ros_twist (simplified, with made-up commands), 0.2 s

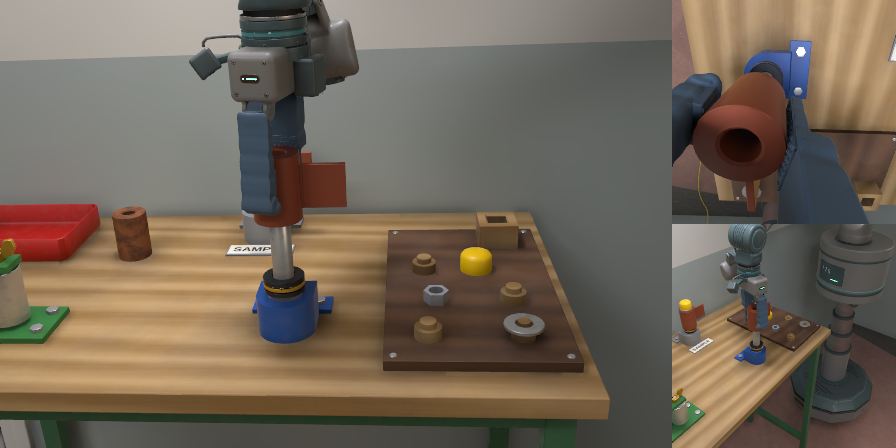R 730 179 142, 0 1 -100, 1 -100 -1, 50. Camera 424 831 399, 33 -86 -39, -94 -34 -5

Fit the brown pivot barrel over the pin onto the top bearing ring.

twist: {linear: {x: -0.001, y: 0.001, z: -0.091}, angular: {x: 0.00, y: 0.00, z: 0.00}}
gripper: {position: 0.041}
